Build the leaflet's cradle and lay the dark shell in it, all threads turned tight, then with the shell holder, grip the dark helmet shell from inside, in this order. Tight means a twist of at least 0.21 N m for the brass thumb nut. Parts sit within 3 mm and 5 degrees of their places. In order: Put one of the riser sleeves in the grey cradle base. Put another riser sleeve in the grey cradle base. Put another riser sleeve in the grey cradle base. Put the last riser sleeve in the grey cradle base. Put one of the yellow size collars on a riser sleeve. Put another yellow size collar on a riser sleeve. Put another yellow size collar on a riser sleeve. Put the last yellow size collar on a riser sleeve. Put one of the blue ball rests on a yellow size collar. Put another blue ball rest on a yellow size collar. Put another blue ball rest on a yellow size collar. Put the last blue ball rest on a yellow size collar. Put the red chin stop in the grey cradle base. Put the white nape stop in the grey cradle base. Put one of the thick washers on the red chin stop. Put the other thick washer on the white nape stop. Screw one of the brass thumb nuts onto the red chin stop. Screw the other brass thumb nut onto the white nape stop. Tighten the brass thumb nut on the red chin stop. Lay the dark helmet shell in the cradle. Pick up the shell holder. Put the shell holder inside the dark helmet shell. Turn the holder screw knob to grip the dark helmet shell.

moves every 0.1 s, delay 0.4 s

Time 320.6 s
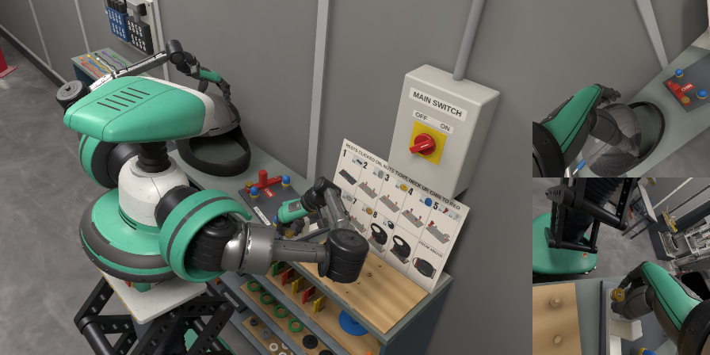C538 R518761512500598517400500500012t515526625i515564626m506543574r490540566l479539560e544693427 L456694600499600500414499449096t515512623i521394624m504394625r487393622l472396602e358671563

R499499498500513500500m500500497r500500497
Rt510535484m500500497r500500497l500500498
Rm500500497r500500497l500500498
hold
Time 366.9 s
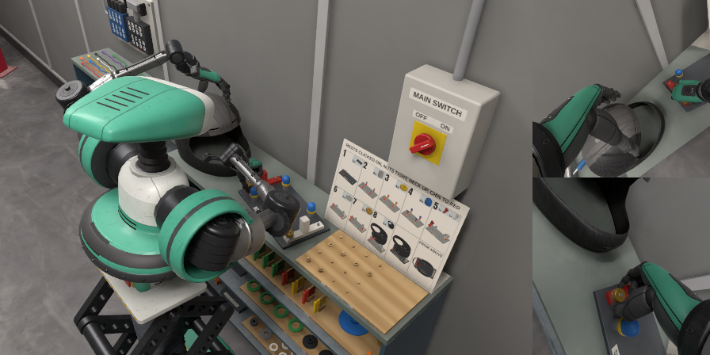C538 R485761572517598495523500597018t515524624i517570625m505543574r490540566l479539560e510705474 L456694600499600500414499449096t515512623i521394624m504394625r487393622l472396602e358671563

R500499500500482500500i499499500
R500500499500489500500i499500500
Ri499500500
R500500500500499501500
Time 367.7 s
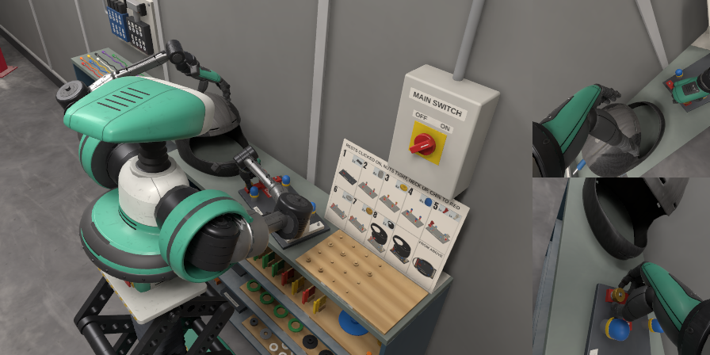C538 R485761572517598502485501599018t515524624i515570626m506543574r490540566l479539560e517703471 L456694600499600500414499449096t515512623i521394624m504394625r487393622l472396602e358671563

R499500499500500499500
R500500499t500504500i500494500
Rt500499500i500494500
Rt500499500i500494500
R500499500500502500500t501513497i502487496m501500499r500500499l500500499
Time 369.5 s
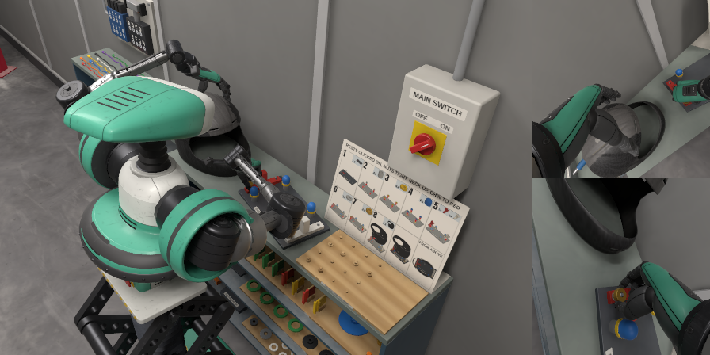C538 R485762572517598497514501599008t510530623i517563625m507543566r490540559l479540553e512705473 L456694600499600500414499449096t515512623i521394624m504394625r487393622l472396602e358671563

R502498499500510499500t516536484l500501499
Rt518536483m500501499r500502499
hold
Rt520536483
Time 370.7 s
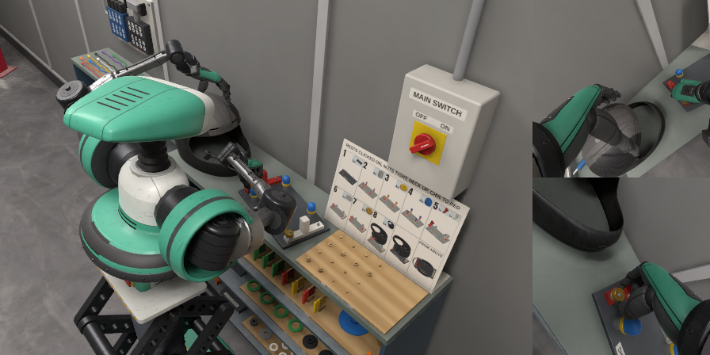C538 R487761572516598491547501588007t513531624i516561625m507545562r490543556l478542551e505705477 L456694600499600500414499449096t515512623i521394624m504394625r487393622l472396602e359671563

hold
Rt506519492i504479490
Rt504496502i501494498
Rt503487505i499502501
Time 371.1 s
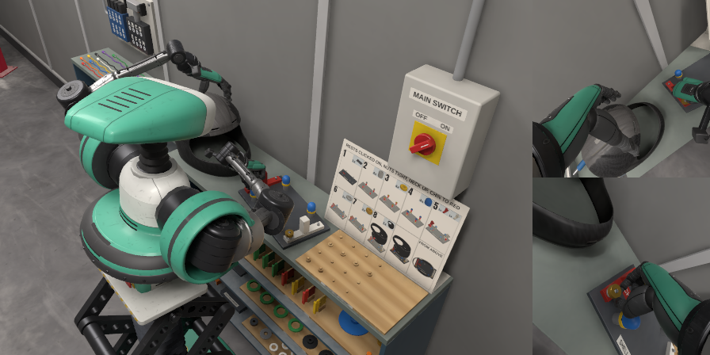C538 R489762571516598489555501584000t511542620i517553623m507545562r490543556l478542551e504705478 L457694600499600500414499449096t515512623i521394624m504394625r487393622l472396602e359671563

Rt504487504i500503500
Rt505488504i500503500
Rt506490503i500501499
Rt508485504i500505500m500500502r500499501l500499501
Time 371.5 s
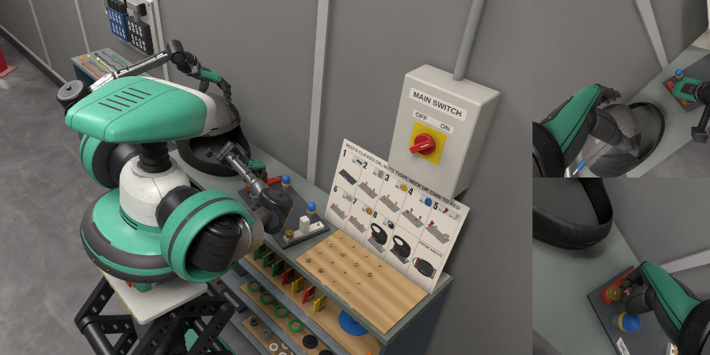C538 R488761571516598489555500584000t508547618i516554624m507545562r490543556l478542551e504705478 L456694600499600500414499449096t515512623i521394624m504394625r487393622l472396602e358671563

Rt509479505i499511501r500499502l500500503
Rt512479504i499513501m500499507r500498506l500499504
R496499501t511486502i499510501m500498508r500499504l501498506
R500499500500499500500t504497501i500502501m499499508r500499507
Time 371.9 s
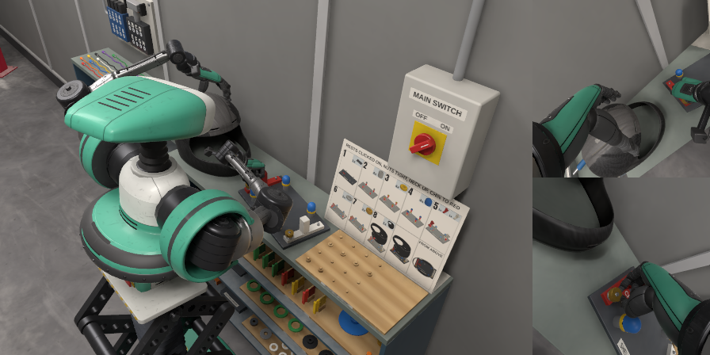C538 R487761572515598490554500584000t505539620i516560624m507545563r490543556l478542551e503705479 L456694600499600500414499449096t515512623i521394624m504394625r487393622l472396602e358671563

R501499500500494500500t499504500i500498500m499500505r500499505l500500502
R501499500500487500500t496506500r500499503l500500502
R500499499500484500500t497504500i500498500r500500502
R500499499500483500500m500500501
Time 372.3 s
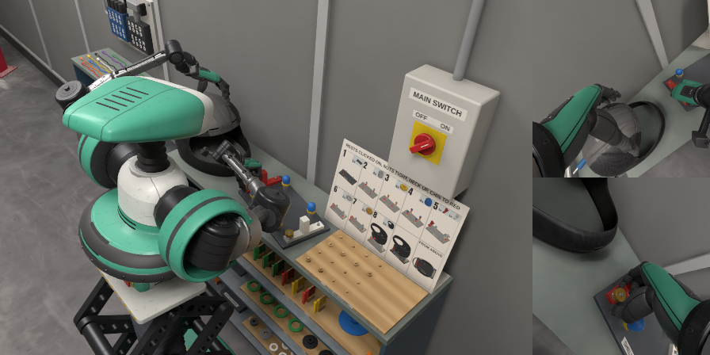C538 R485761572515598490553501585026t519517625i515573625m507543571r490541562l479540557e503705479 L455694600499600500414499449096t515512623i521394624m504394625r487393622l472396602e358671563

R499499500500484501500e514497493
R500499500500484501500l501499501
R500499499500484500500
R500500499500484500500
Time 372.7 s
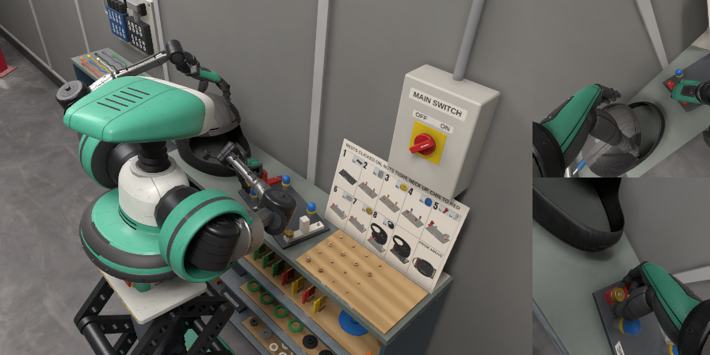C538 R485761572517598493535501594019t515523625i515570625m506544574r490540566l478540559e508705476 L456694600499600500414499449096t515512623i521394624m504394625r487393622l472396602e358671563

R500500500500490500500
hold
hold
R500499500501500501500t500504500i500497500
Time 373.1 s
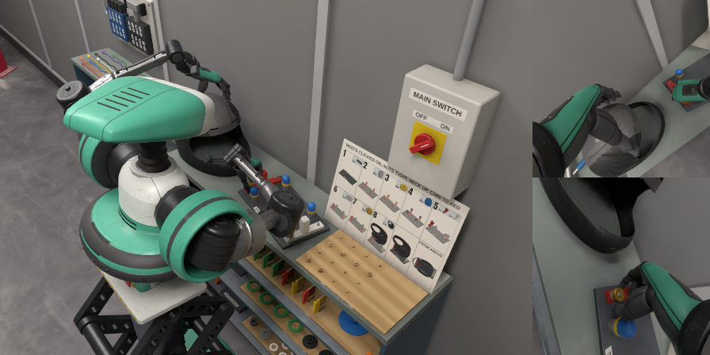C538 R485761572518598497512501599018t515523625i515570626m506543574r490540566l479539560e513704473 L456694600499600500414499449096t515512623i521394624m504394625r487393622l472396602e358671563

Rt500506500i500495500
Rt500506500i500494500
Rt500501500i500494500
Rt500502499i500498499
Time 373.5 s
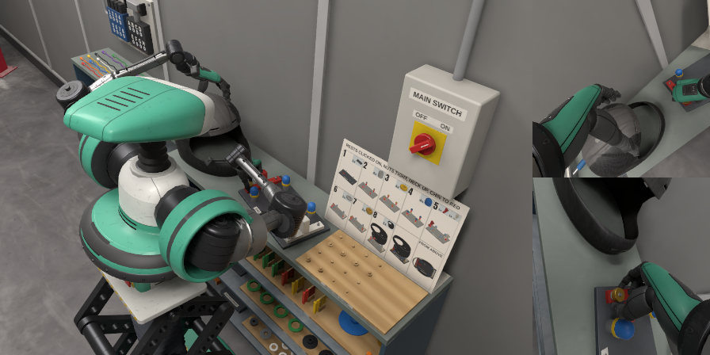C538 R485761572518598498509501600017t515524625i515570626m506543574r490540566l479539560e513704473 L456694600499600500414499449096t515512623i521394624m504394625r487393622l472396602e358671563

R500500500500501500500t501516495i502485495m500500499r500500498l500500498
R500500500500508500500t503530489i505473489m500500497r500500497l500500497
R500499500500516501500t504533487i506469487r500500497l501500497
R499499500500520501500t504534486i502469485m500500497r500500497l501500497
R500499501500519500500t507537484i498467483m500500497r500500497
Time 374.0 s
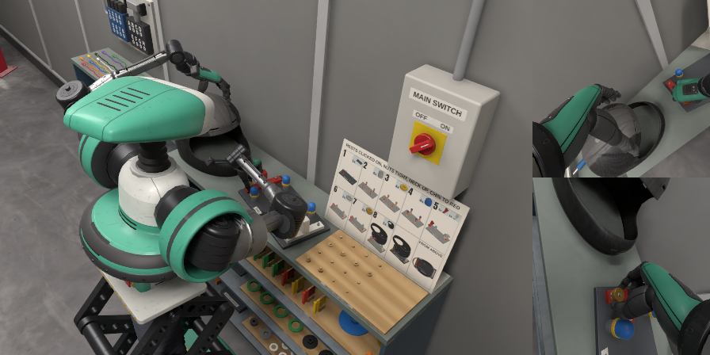C538 R485761572517598498509500600013t515527625i515566626m506544574r490540566l479539560e513705473 L456694600499600500414499449096t515512623i521394624m504394625r487393622l472396602e358671563

R503499500499513499500t512537483i504467483m500500497r500500497l500500498
Rt516538483i505468484m500500497r500500497l500500498
Rm500500497l500501498
Rt518537483m500500497r500501497l500501498
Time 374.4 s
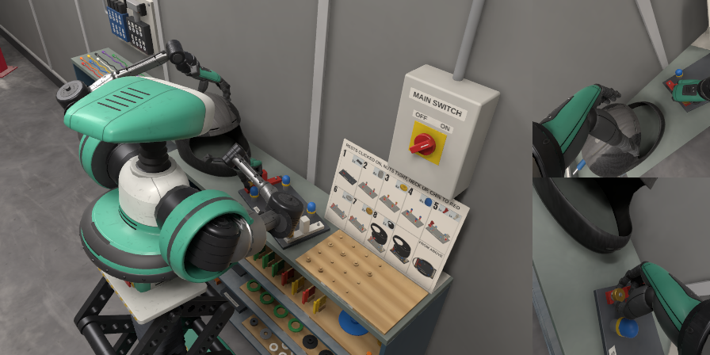C538 R484761572515599495529500596009t508529624i517563625m506544571r490540562l479539556e508706475 L456694600499600500414499449096t515512623i521394624m504394625r487393622l472396602e358671563

R504498498t514529489i503476489
R504498498t505511498i501491498m500500501r500500501l500499500
Rt499500500i501500500m500500502l500499501
Rt500499500i501501500
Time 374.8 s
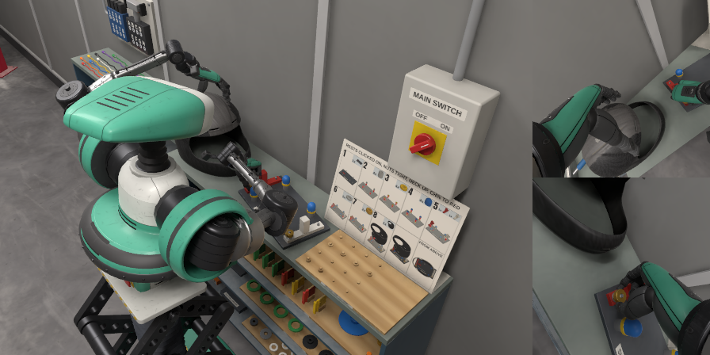C538 R484761573515599494536500593009t506529624i517562625m506544567r490540559l479540553e507706476 L456694600499600500414499449096t515512623i521394624m504394625r487393622l472396602e358671563

Rt500499500i500501500
Rt500498500i500501500
Rt502494500i501504500m500500501r500500501l500500501
Rt505495500i499506500m500500504r500500503l500500502
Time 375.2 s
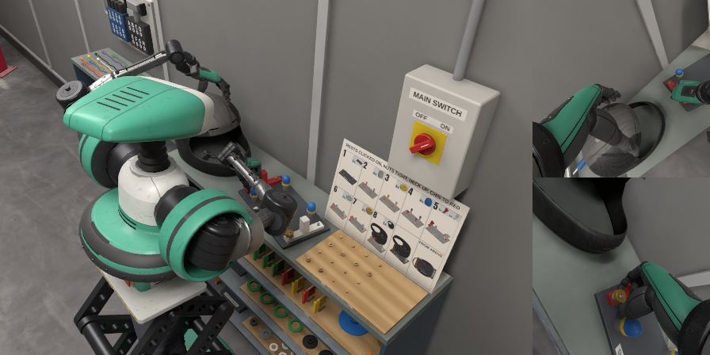C538 R484761572516599494536500593011t506527624i517564625m506544567r491540559l479539553e507706476 L456694600499600500414499449096t515512623i521394624m504394625r487393622l472396602e358671563

Rt506498500m500500505r500500504
Rt505500500i498501500m500500505r500500504l501500502
Rt504501500
Rr499500502l500500502
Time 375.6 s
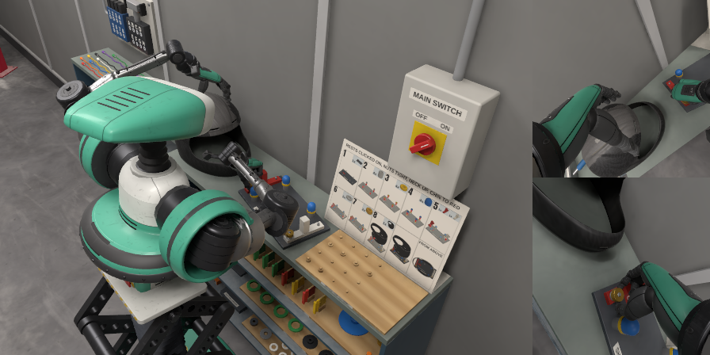C538 R485760572516599493537501593016t507524624i517567625m506544568r491540560l478539554e507706476 L456694600499600500414499449096t515512623i521394624m504394625r487393622l472396602e358671563

Rm500500501l500500502
Rr500500501
Rl500500502
R500498500
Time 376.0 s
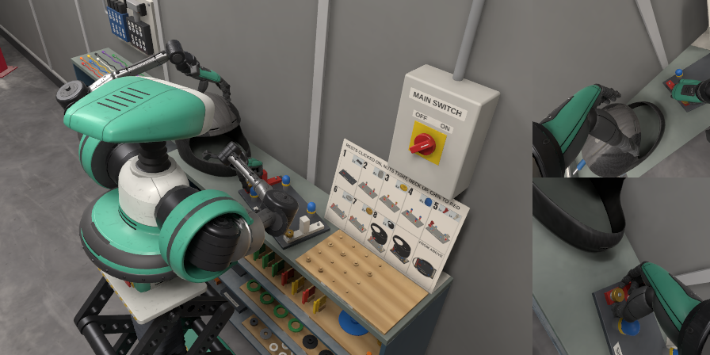C538 R485760572516598493537501593018t514523624i515570625m506543574r490540565l479539558e507706476 L456694600499600500414499449096t515512623i521394624m504394625r487393622l472396602e358671563

R500488500r500500501e504492501
R500477499
R498471498
R494473495e508485502
R486481488e509485501
R481491483e506492499
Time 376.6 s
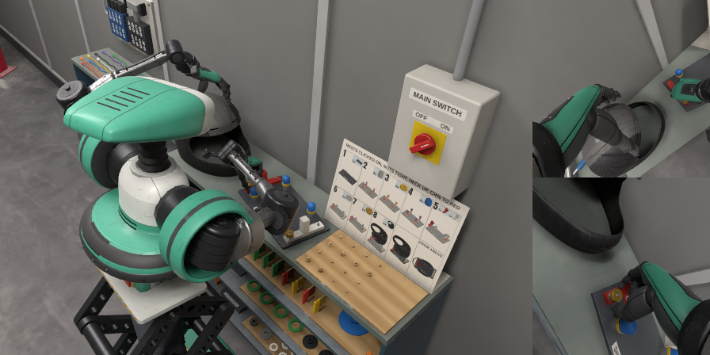C538 R485756572516598493537500593018t515523624i515570625m506543574r490540566l478539560e509703476 L456694600499600500414499449096t515512623i521394624m504394625r487393622l472396602e358671563

R485498487
hold
hold
R500500500
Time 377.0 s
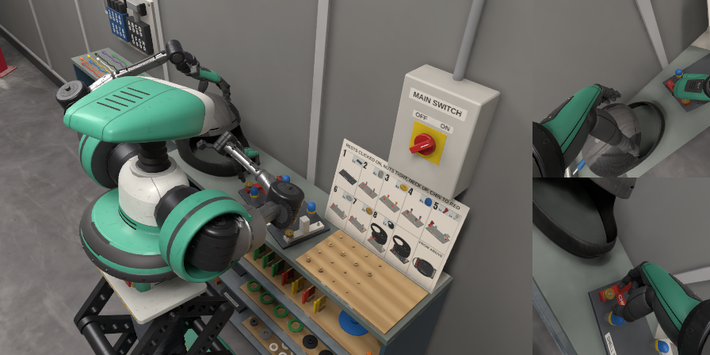C538 R480748568516598493537500593018t515523624i515570625m506543574r490540566l478539560e512698477 L456694600499600500414499449096t515512623i521394624m504394625r487393622l472396602e358671563

hold
Rt500497501i500505501m500500504
Rt500486502i500516502m499502519r500498511l501499504
Rt500474501i503526501m498522542r498512541l501501526
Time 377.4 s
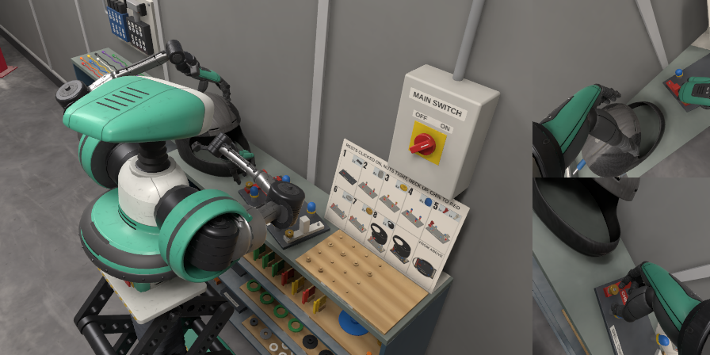C538 R479748566516598493537501593018t515523624i515570625m506543574r490540566l478539560e512699476 L456694600499600500414499449096t515512623i521394624m504394625r487393622l472396602e358671563

Rt501471499i503525499m497555545r497539553l497524546
Rt501478497i502519497m499553530r496565540l492559539
Ri503510497m500536508r499548516l492562516
Rm501518500r501524501l497537498
Rr501512498l500515494
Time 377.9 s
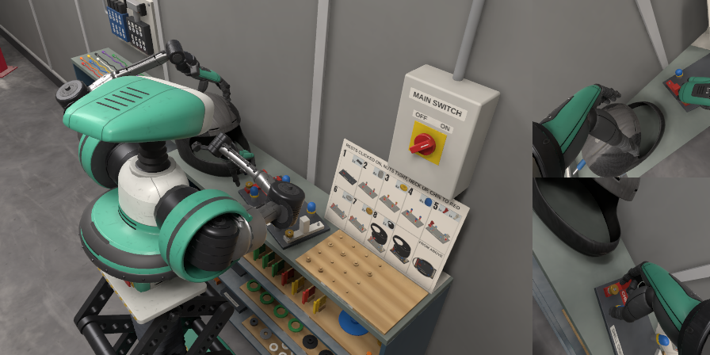C538 R479748566516598493537501593053t514504626i517592627m505553607r489542595l480537577e512699476 L456694600499600500414499449096t515512623i521394624m504394625r487393622l472396602e358671563

Rl500506497
Ri501504499 B497499502
B486497510
B470494521
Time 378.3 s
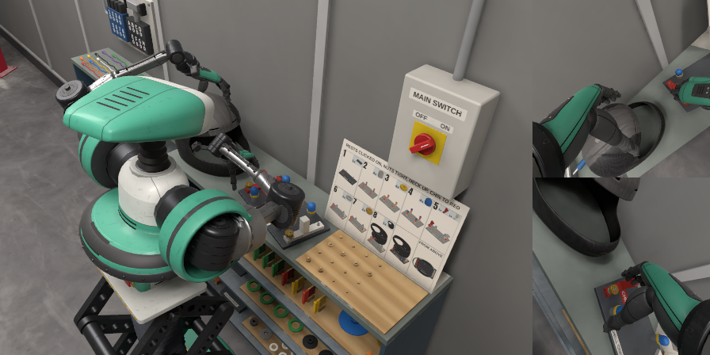C538 R479748566516598493537501593096t515488623i520602625m504603626r488599623l472600605e512699476 L456694600499600500414499449096t515512623i521394624m504394625r487393622l472396602e358671563

B456491530
B450489534
B450489534
B458491530
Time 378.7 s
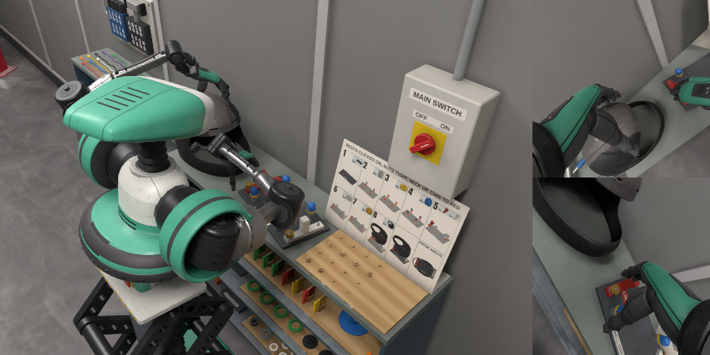C538 R475749565515599493535502594096t515488623i521605625m504606626r488607622l472604602e507699474 L452695599498600500415498448096t515512623i521394624m504394625r487393622l472396602e352671556

B471494521
hold
hold
hold
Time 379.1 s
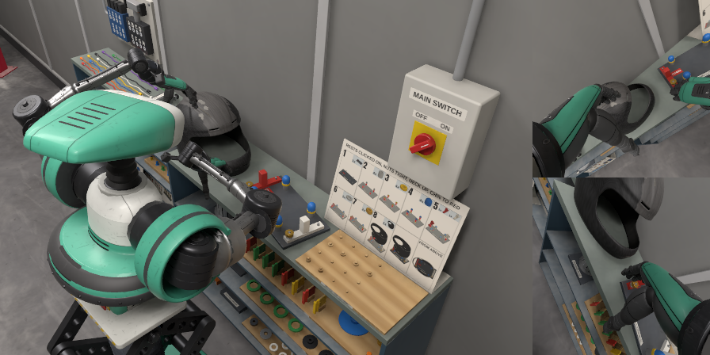C538 R450747551517598495526500597096t515488623i521605624m504606626r488607622l472605602e493699465 L424693582499600501420500440096t515512623i521394624m504394625r487393622l472396602e330671532

hold
hold
hold
hold
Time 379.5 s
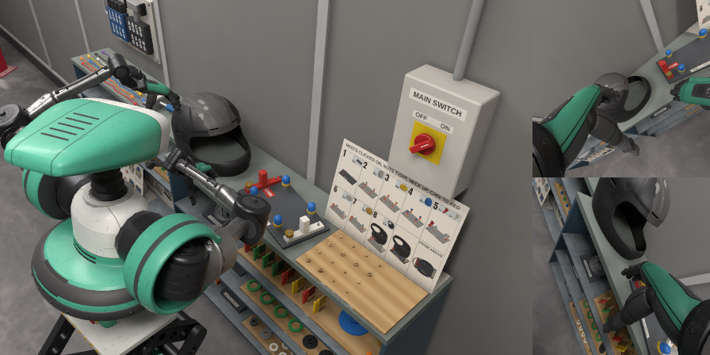C538 R446748549517598495524501597096t515488623i521605624m504606626r488607622l472605602e491699464 L418694579499600500422499438096t515512623i521394624m504394625r487393622l472396602e327671528

hold
hold
hold
R502497498501499500500t500502501i500499500m500499500 L501498499m500501500r500501500
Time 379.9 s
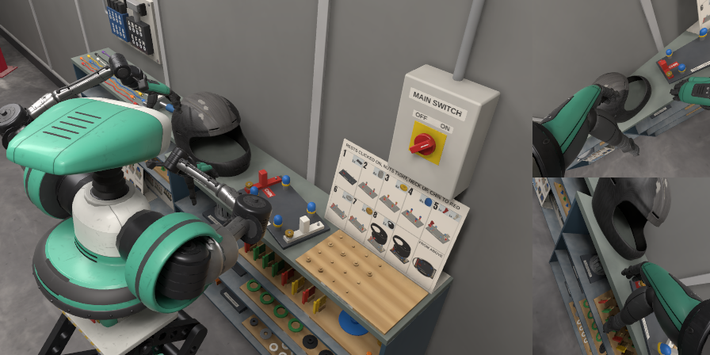C538 R445748548517598495524500597096t515488623i521605624m504606626r488607622l472605602e491699464 L418694578499600500422500438096t515512623i521394624m504394625r487393622l472396602e327671528

R513489494505495500500t500511501i500494501m500494500r500494500l501496502 L507491501500497500500t500494501i500506501m500506500r500506500l500504502
R526479489510490500500t500516501i500489501m500488500r500489500l501491504 L517484504501494499500t500489501i500511501m500512500r500512500l500509504
R534474485513487500500t500512501i500492500m500489500r500489500 L532484508501492499500t500488501i500512501m500512500r500512500
R536473483513486500500t500507501i500494499m500489500r500489500l500496502 L544489511501490499500t500487500i500512500m500512500r500512500l500504502
